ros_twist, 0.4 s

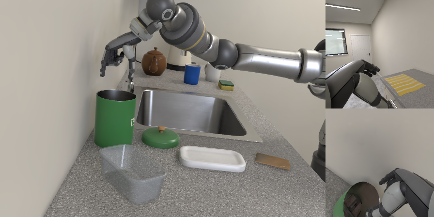R 354 -832 1101, 0 1 -100, -6 -100 -1, 41, tips 13 3 105, 13 76 107, 5 37 62, -9 33 56, -18 33 50. L 476 -63 1219, 25 -70 -67, -92 4 -39, 81, tips 13 10 103, 18 -89 104, 3 -90 105, -11 -90 102, -24 -88 86. Camera 1208 -729 1290, -95 3 -30, 0 99 12

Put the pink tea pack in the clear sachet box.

right_twist: {linear: {x: 0.009, y: 0.010, z: -0.050}, angular: {x: 0.02, y: 0.00, z: -0.24}}
right_gripper: {position: 0.031}
right_thumb: {thumb_x: -0.001, thumb_y: 0.006, thumb_z: 0.000}
right_index: {index_x: -0.001, index_y: -0.005, index_z: 0.000}
right_middle: {middle_x: 0.000, middle_y: 0.000, middle_z: 0.000}
right_ring: {ring_x: 0.000, ring_y: 0.000, ring_z: -0.003}
right_little: {little_x: 0.000, little_y: 0.000, little_z: 0.000}
left_twist: {linear: {x: 0.000, y: 0.000, z: 0.000}, angular: {x: 0.00, y: 0.00, z: 0.00}}
left_gripper: {position: 0.081}
left_thumb: {thumb_x: 0.000, thumb_y: 0.000, thumb_z: 0.000}
left_index: {index_x: 0.000, index_y: 0.000, index_z: 0.000}
left_middle: {middle_x: 0.000, middle_y: 0.000, middle_z: 0.000}
left_ring: {ring_x: 0.000, ring_y: 0.000, ring_z: 0.000}
left_little: {little_x: 0.000, little_y: 0.000, little_z: 0.000}
